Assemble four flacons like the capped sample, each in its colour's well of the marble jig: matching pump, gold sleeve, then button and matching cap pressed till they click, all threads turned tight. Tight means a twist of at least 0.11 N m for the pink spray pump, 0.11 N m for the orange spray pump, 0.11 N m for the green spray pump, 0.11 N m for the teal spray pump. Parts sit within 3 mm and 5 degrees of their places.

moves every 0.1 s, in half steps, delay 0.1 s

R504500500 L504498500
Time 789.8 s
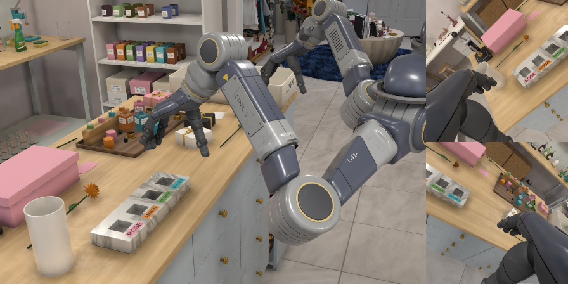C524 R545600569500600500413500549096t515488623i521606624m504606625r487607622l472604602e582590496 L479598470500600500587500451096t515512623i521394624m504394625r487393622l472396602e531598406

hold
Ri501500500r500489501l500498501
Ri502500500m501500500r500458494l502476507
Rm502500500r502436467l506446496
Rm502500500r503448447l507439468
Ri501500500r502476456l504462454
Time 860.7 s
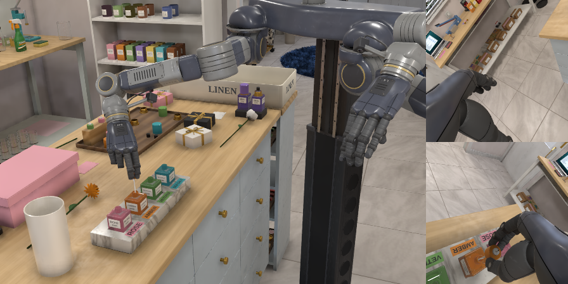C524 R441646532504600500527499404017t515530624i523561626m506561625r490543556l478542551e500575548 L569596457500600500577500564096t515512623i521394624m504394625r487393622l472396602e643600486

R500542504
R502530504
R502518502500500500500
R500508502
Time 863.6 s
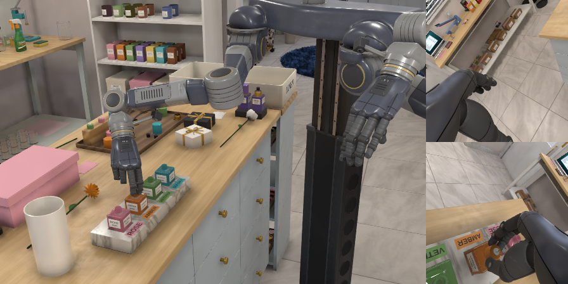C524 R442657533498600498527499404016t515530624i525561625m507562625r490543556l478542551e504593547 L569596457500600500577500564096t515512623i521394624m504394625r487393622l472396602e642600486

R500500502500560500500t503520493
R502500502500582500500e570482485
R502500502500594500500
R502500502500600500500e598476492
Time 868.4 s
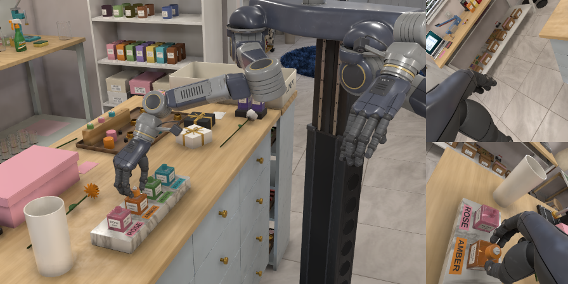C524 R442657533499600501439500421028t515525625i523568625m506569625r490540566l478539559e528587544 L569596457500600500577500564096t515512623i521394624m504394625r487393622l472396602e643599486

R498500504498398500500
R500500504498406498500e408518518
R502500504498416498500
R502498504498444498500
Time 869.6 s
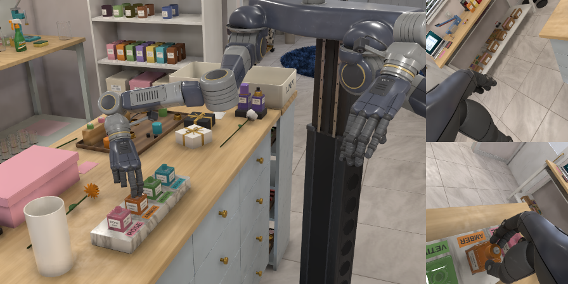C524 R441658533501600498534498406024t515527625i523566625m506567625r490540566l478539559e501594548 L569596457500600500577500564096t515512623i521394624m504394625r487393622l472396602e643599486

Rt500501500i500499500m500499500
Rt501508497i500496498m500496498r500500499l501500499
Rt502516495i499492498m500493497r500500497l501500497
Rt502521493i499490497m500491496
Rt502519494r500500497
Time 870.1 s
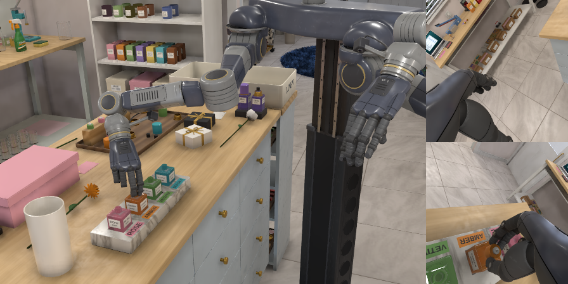C524 R441658533501600498534498406018t515531624i524564625m506563625r490540565l479539558e501594548 L569596457500600500577500564096t515512623i521394624m504394625r487393622l472396602e643599486

R502498502500522500500t502519494i498489497m500491497r500500497l501501498
R502498502500552500500l501501498e542482485
R502498502500578500500r500500497l500501498
R502498502500594500500e586478482
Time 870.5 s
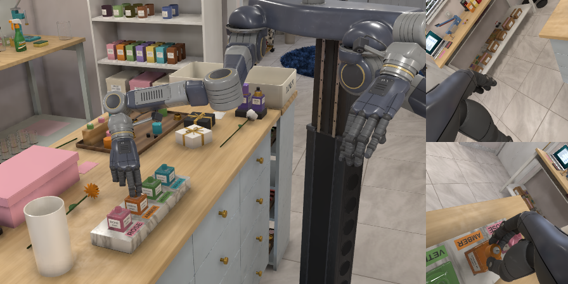C524 R441658533501600498516498401017t514531624i524563625m507563625r490540561l479540555e506592547 L569596457500600500577500564096t515512623i521394624m504394625r487393622l472396602e643599486

R502498502500602502500t504519494m499491496r500501497l500500498
R502500504500602502500e600476494
R502500504500596500500m499490496r500501497l500501498
R502500502500586500500e568460503
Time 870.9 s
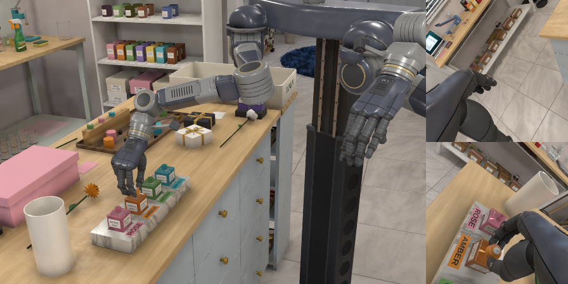C524 R442658533499600498444498417017t513531624i524563626m506563625r490541558l479540553e526587544 L569596457500600500577500564096t515512623i521394624m504394625r487393622l472396602e643599486

R500500502502578500500e544440505 Le498500498
R500500502502564500500t505519494m500491496r500501499l500501499
R500500500502552502500
R502498500500548502500
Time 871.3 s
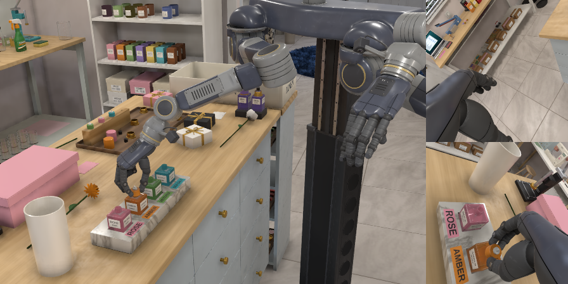C524 R442658533499600499407499463016t514531624i524563626m506563625r490541557l478541552e536577545 L569596457500600500577500564096t515512623i521394624m504394625r487393622l472396602e643599486

R502498500500546500500
R500500500500550500500e532580507
R498500500500560500500e530614513
R500498502500564500500e504608514
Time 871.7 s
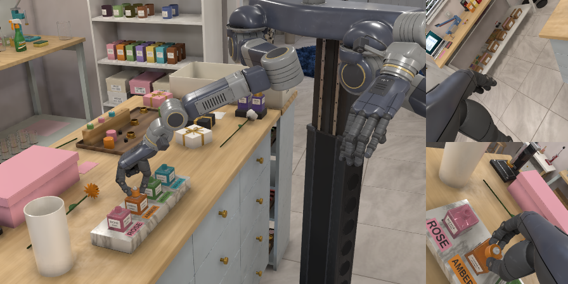C524 R442658532498600500400498498017t514531624i524563626m506563625r490542556l478542551e542584546 L569596457500600500577500564096t515512623i521394624m504394625r487393622l472396602e643599486

R500500502498570500500e480580510
R498500502498586500500
R500500500500598500500
R498500500500602500500e400488486
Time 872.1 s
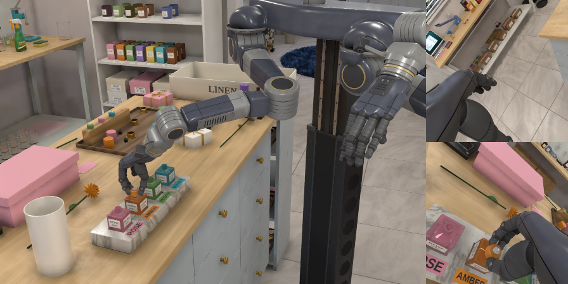C524 R442658532498600501414498551017t514531624i524563626m506563625r490542556l478542551e539601548 L569596457500600500577500564096t515512623i521394624m504394625r487393622l472396602e643599486

R498500502498600498500
R498500502498590498500e388464498
R498498502498568500500
R500498502498536500500
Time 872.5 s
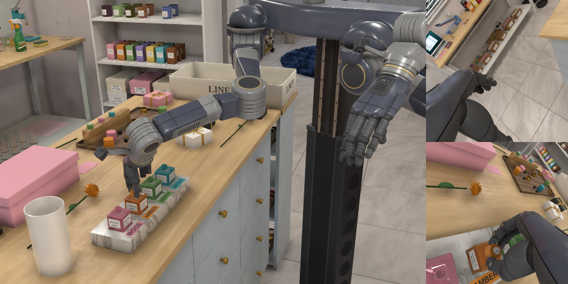C524 R441658532499600503471497596017t514531624i524563626m506563625r490542556l478542551e517598546 L569596457500600500577500564096t515512623i521394624m504394625r487393622l472396602e643599486

hold
hold
R500498502
hold
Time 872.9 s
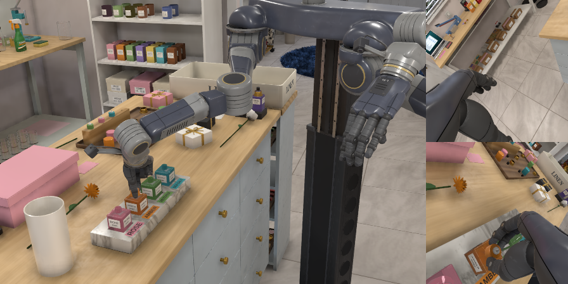C524 R441658532499600503486497599017t515531624i524563626m506563625r490542556l478542551e511596546 L569596457500600500577500564096t515512623i521394624m504394625r487393622l472396602e643599486

hold
R500498502
hold
hold
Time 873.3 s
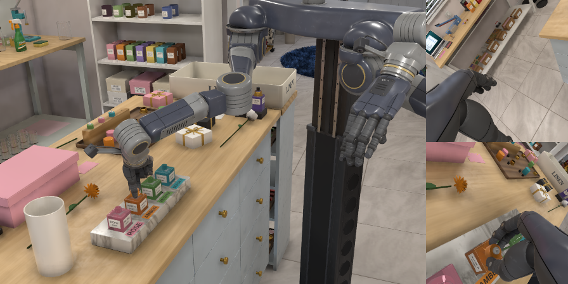C524 R441658532499600503486497599017t515531624i524563626m506563625r490542556l478542551e511596546 L569596457500600500577500564096t515512623i521394624m504394625r487393622l472396602e643599486

R500500502498498500500t504517495i498491497m500493497r499501499
R500500502498496500500t502507498i499496499m500497499r500501500
R502498502500492500500t500499500i500501500m500501500r500499500
R502500502500486500500t500498500i500502500m500502500r500499500
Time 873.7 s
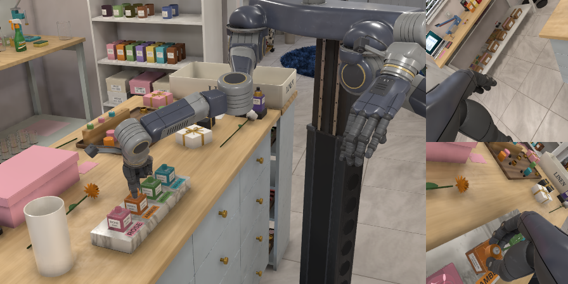C524 R441658532499600502484498599018t515531624i524564626m506563625r490543556l478542551e511596546 L569596457500600500577500564096t515512623i521394624m504394625r487393622l472396602e643599486

R502500504500464500500t500497500i500503500m500503500
R502500502500438500500t500496500i500504500m500504500e576510495
R502498502500418500500
R504498504500406500500m500502500e600512508
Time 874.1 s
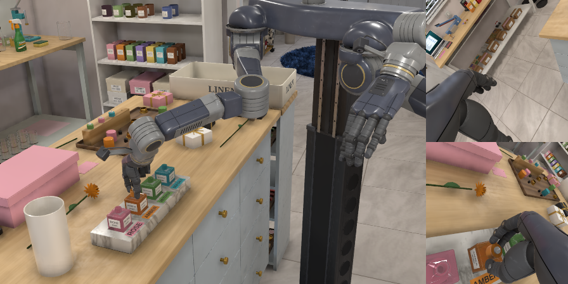C524 R441658531499600502451498587026t515527624i524568626m506568625r490542556l478542551e522598545 L569596457500600500577500564096t515512623i521394624m504394625r487393622l472396602e643599486

R502498506500400500500
R502498504500402500500e572486509
R500500504500418502500r500500501e544460501
R500500504500432502500m500499500r500500502l500499501
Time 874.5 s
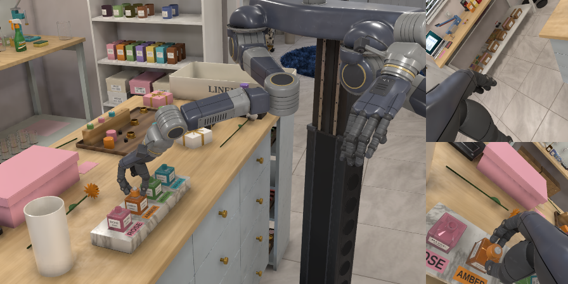C524 R442658532499600501405499532028t514525624i524569626m506569625r490542556l478542551e541598547 L569596457500600500577500564096t515512623i521394624m504394625r487393622l472396602e643599486

R502500502500438500500r500499504l500500503
R502498504500442500500l500499504
R500498506500446500500r500499506e472430489
R500500506500448500500
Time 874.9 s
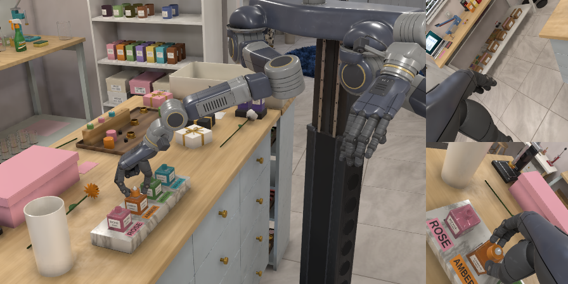C524 R442658532499600500401499487028t514525624i524569626m506568625r490541560l478541554e543586546 L569596457500600500577500564096t515512623i521394624m504394625r487393622l472396602e643599486

R500500506500448500500r500500504l501498503e470480495
R500500504500440500500i500499500r500500502
R500496502500428502500r500500502l501499503
R498496502500418502500
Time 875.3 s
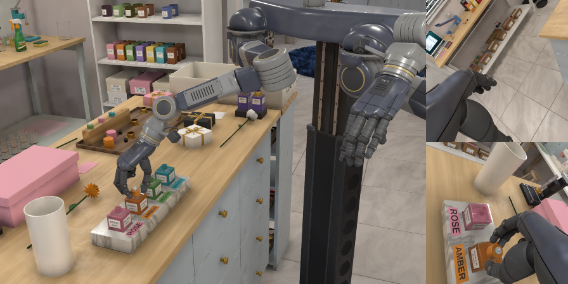C524 R442658532499600499416499446028t514525624i524568626m506568625r490540565l479539557e536581545 L569596457500600500577500564096t515512623i521394624m504394625r487393622l472396602e643600486

R498500504500408500500l500500502e422536496
R498500504498400500500
R498500504498398500500e396528510
R500502504500398498500
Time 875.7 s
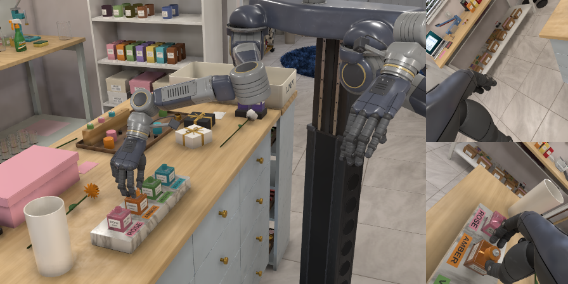C524 R441658532499600498471498404027t514525624i524568626m506568625r490540566l479539559e521589544 L569596457500600500577500564096t515512623i521394624m504394625r487393622l472396602e643599486

R500500504500408498500e410520520
R500502506500422498500
R502500504500454500500
hold
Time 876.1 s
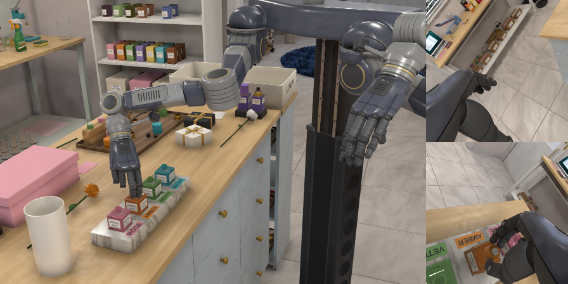C524 R441658532500600498533498406027t514525624i524568626m506568625r490540566l478539560e502593548 L569596457500600500577500564096t515512623i521394624m504394625r487393622l472396602e643599486

hold
hold
Rt501504500i500494500m500496500
Rt501505500i500493500m500495500
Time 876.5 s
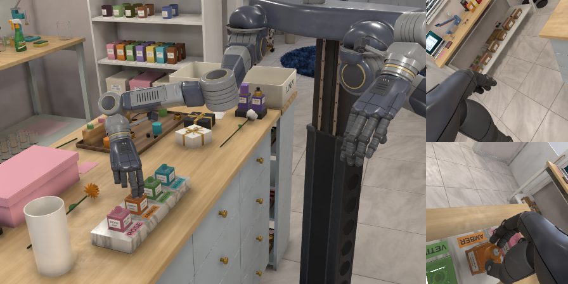C524 R442658532500600498535498406027t514525624i524568626m506568625r490540566l478539560e501594548 L569596457500600500577500564096t515512623i521394624m504394625r487393622l472396602e643599486

Rt500505500i500493500m500495500
Rt500499500i500495500m500495500
Ri500498499m500495500
Rt500505499i499495498m500498499
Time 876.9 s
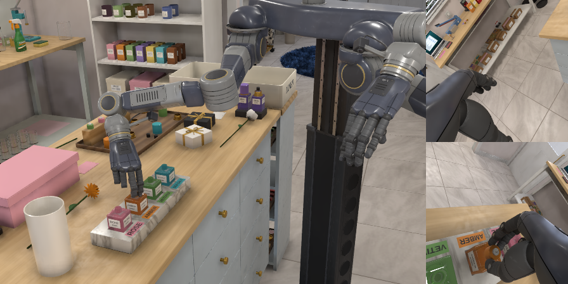C524 R441658532500600498535498406020t515527625i524562627m506562626r490540566l478539560e501594548 L569596457500600500577500564096t515512623i521394624m504394625r487393622l472396602e643599486

Rt501514497i499493498m500497498r500500498l500500498
Rt502522494i498490497m500494496r500500497l501500497
R500498504500504500500t503523493i498488496m500492496
R500498504500530500500m499491496r500500497l501501497e518488492
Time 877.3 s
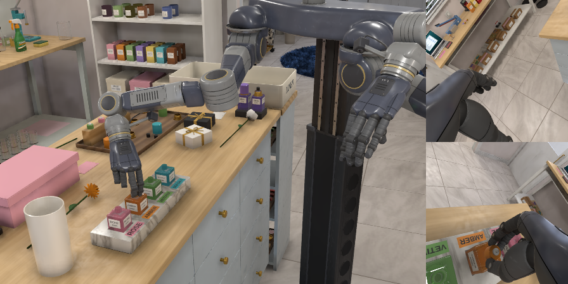C524 R441658532500600498535498406017t514529624i524561626m506562625r490540564l479539557e501594548 L569596457500600500577500564096t515512623i521394624m504394625r487393622l472396602e643599486

R500498502500560500500i498487496r500500497
R502498502500584500500l500500498e570482481
R502500502500598500500r500500497l500500498
R502500502500602500500t503519494i497489496m500492497l500500498e596476488
